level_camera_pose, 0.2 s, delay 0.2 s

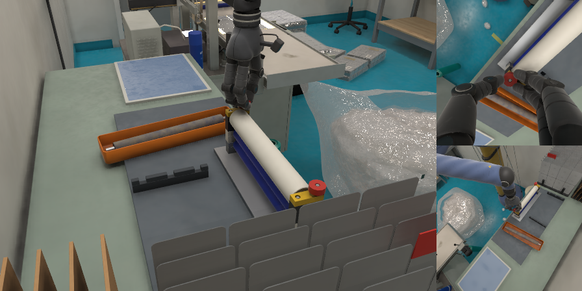R 57 413 847, 0 100 0, -53 0 -85, 17, tips 0 -21 176, 15 18 177, -15 18 177. Base. Camera 1442, -1 54 84, 100 2 0
R514603462500600500447500415017t500500500i500500500m500500500 B500500500

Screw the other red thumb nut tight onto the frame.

R514603462500600499403500477002t500507498i500495499m500495499
